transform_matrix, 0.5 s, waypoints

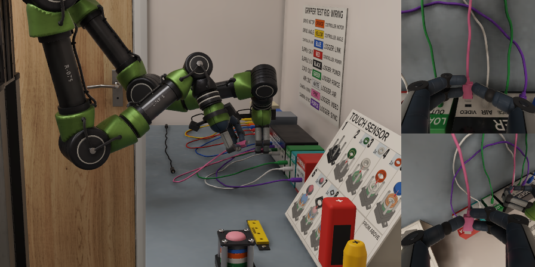R 538 -77 131, 56 25 -79, 14 91 39, 9, tips 0 -14 128, 12 11 130, -12 13 131. L 634 110 63, 2 -2 -100, 11 99 -1, 9, tips 0 14 127, 12 -11 129, -12 -14 130. Base. Camera 288 -1551 527, 10 97 -23, 100 -10 1
right matrix: -0.816 0.140 0.561 0.538 0.327 0.912 0.248 -0.077 -0.477 0.385 -0.790 0.131; gripper: 0.009; thumb: 0.000 -0.014 0.128; index: 0.012 0.011 0.130; middle: -0.012 0.013 0.131
left matrix: -0.994 0.108 0.024 0.634 0.108 0.994 -0.017 0.110 -0.026 -0.014 -1.000 0.063; gripper: 0.009; thumb: 0.000 0.014 0.127; index: 0.012 -0.011 0.129; middle: -0.012 -0.014 0.130
base: 0.000 0.000 0.000

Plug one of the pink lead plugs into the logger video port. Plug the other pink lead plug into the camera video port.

right matrix: -0.817 0.141 0.560 0.538 0.329 0.910 0.250 -0.077 -0.474 0.389 -0.790 0.131; gripper: 0.000; thumb: 0.000 -0.008 0.126; index: 0.012 0.006 0.128; middle: -0.012 0.006 0.128
left matrix: -0.994 0.108 -0.002 0.657 0.108 0.994 -0.005 0.110 0.002 -0.005 -1.000 0.044; gripper: 0.000; thumb: 0.000 0.007 0.123; index: 0.012 -0.006 0.127; middle: -0.012 -0.007 0.127
